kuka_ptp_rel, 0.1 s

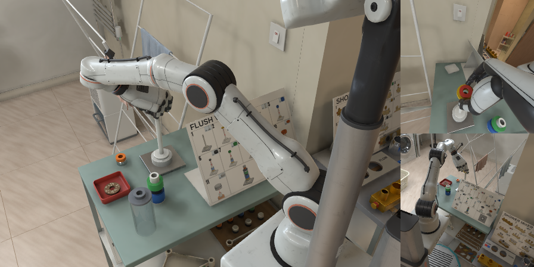R joints -14 47 60 -80 119 118, 729 -23 261, 29 -31 -91, -68 -74 4, 29, tips 20 32 176, 21 100 178, 9 64 89, -14 61 80, -31 60 72. Torso joints 587. Base. Camera -233 575 1035, 60 -50 -62, -65 -76 -3

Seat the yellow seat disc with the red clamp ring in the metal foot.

PTP_REL {A1 -0.02, A2 0.18, A3 0.14, A4 0.22, A5 -0.35, A6 0.41}
GRIP(14.3)
